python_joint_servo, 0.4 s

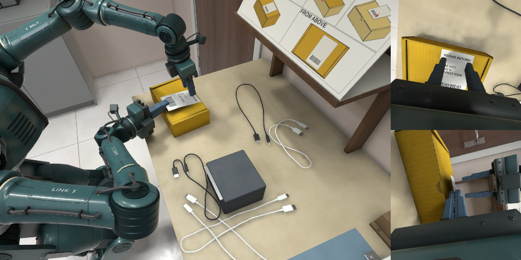R joints 81 31 -113 125 -22 -77 17, 489 -16 79, 93 36 -7, 6 3 100, 0. L joints 108 0 -111 55 111 -79 52, 581 -7 104, 14 1 -99, 2 -100 0, 40. Torso joints 265. Base. Camera 371 -609 624, 22 62 -75, 91 -42 -8
right.servo_j([1.420, 0.547, -1.968, 2.182, -0.391, -1.343, 0.292])
right.gripper.move(0.000)
left.servo_j([1.893, -0.001, -1.943, 0.959, 1.936, -1.387, 0.910])
left.gripper.move(0.040)
torso.move(0.265)
base.move(0.000, 0.000, 0.000)

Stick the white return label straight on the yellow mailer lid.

right.servo_j([1.415, 0.546, -1.971, 2.178, -0.397, -1.343, 0.295])
left.servo_j([1.845, -0.008, -1.964, 0.968, 1.910, -1.333, 0.926])
